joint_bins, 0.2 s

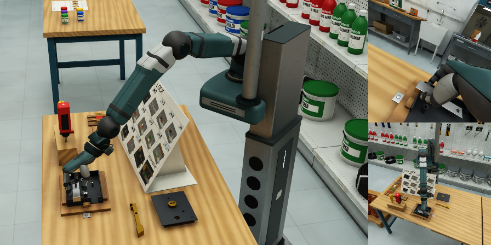R joints -73 68 68 -1 32, 250 726 55, -25 28 -93, 67 74 4, 9, tips 15 30 124, 15 63 125, 7 45 63. Torso joints 695. Base. Camera -788 1656 1080, 49 -73 -48, -82 -57 3

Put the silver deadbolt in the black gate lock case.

128 129 127 129 125 0 128 128 128 128 128 128 128 128 128 128 128 128 128
